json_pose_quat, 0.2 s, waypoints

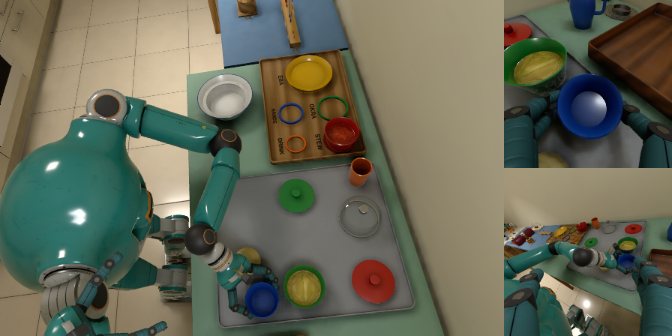R 244 -250 1125, 65 58 -50, 49 -82 -30, 126, tips 0 -75 146, 12 74 147, -12 74 147. L 453 -239 840, 51 -50 -70, -69 -72 1, 72, tips 0 48 145, 12 -43 147, -12 -39 146. Base. Camera 516 -348 1761, -6 46 -88, 99 -6 -10
{"right": {"position": [0.244, -0.250, 1.125], "rotation": [0.259, -0.851, -0.158, -0.430], "gripper": 0.126, "thumb": [0.000, -0.075, 0.146], "index": [0.012, 0.074, 0.147], "middle": [-0.012, 0.074, 0.147]}, "left": {"position": [0.453, -0.239, 0.840], "rotation": [0.148, 0.856, -0.342, 0.358], "gripper": 0.072, "thumb": [0.000, 0.048, 0.145], "index": [0.012, -0.043, 0.147], "middle": [-0.012, -0.039, 0.146]}, "base": [0.000, 0.000, 0.000]}

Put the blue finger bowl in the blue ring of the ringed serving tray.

{"left": {"position": [0.454, -0.238, 0.851], "rotation": [0.147, 0.857, -0.340, 0.358], "gripper": 0.057, "thumb": [0.000, 0.037, 0.145], "index": [0.012, -0.031, 0.146], "middle": [-0.012, -0.031, 0.145]}}
